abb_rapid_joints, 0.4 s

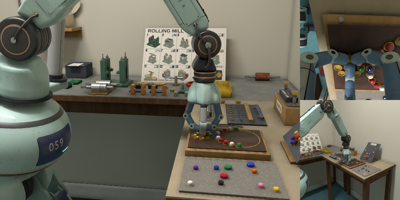R joints -18 34 105 -5 33 37, 443 151 20, 0 0 -100, 96 -26 0, 6, tips 0 -11 132, 10 5 132, -9 5 132. Torso joints 253. Camera 682 -789 367, -38 89 -25, 92 39 -1
MoveAbsJ [-17.9,33.8,104.9,-5.3,33.2,37.4], vmax, fine, tool0;
g_MoveTo 6.0;
Set_thumb [0.0,-11.3,131.8];
Set_index [9.9,5.2,132.0];
Set_middle [-9.1,5.3,132.2];
Set_torso [253.1];

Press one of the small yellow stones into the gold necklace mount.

MoveAbsJ [-17.9,33.6,105.0,-5.3,33.3,37.5], vmax, fine, tool0;
g_MoveTo 4.5;
Set_thumb [0.0,-12.0,132.0];
Set_index [10.3,5.8,132.7];
Set_middle [-9.5,5.8,132.9];
